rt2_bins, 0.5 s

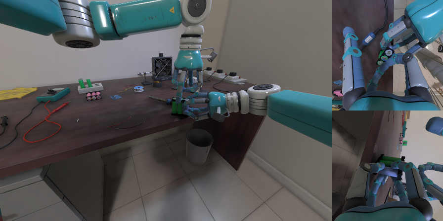R 507 171 797, -13 94 -31, 68 31 66, 24, tips 0 -18 123, 19 0 123, 0 19 123, -19 0 123. L 503 181 855, -1 1 -100, 14 -99 -1, 0, tips 0 5 111, 84 0 118, 0 -5 111, -79 0 120. Camera 155 47 991, 74 45 -49, 52 -86 0

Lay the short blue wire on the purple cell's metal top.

0 128 128 128 128 128 128 238 128 128 128 128 128 128 128 128 128 128 128 128 129 124 108 128 128 128 255 128 128 128 128 128 128 128 128 128 128 128 128
